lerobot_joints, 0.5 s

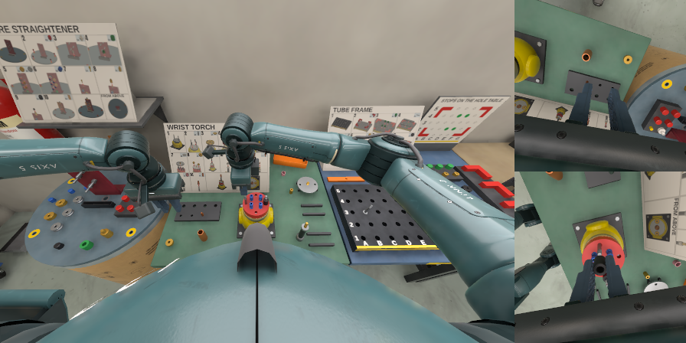R joints 72 8 -82 91 -108 96 -10, 414 39 219, 1 -1 -100, 100 1 1, 17. L joints 97 62 -112 128 -98 75 -110, 346 237 222, 1 0 -100, -7 100 0, 24. Torso joints 500. Base. Head 0 49. Camera 108 0 645, 66 0 -75, 0 -100 0
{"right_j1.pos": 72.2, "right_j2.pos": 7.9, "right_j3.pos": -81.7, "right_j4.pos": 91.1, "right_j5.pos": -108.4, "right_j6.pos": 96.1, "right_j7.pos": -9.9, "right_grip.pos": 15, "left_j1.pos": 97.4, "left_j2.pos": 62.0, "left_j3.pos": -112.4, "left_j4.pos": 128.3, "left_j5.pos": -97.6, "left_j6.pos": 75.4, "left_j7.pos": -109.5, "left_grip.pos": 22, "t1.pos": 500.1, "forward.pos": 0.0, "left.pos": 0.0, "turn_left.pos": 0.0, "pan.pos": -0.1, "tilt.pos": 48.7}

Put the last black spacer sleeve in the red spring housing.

{"right_j1.pos": 70.5, "right_j2.pos": 8.0, "right_j3.pos": -82.8, "right_j4.pos": 89.9, "right_j5.pos": -109.3, "right_j6.pos": 94.2, "right_j7.pos": -10.8, "right_grip.pos": 0, "left_j1.pos": 97.4, "left_j2.pos": 62.0, "left_j3.pos": -112.4, "left_j4.pos": 128.3, "left_j5.pos": -97.6, "left_j6.pos": 75.4, "left_j7.pos": -109.5, "left_grip.pos": 22, "t1.pos": 500.1, "forward.pos": 0.0, "left.pos": 0.0, "turn_left.pos": 0.0, "pan.pos": -0.1, "tilt.pos": 48.6}
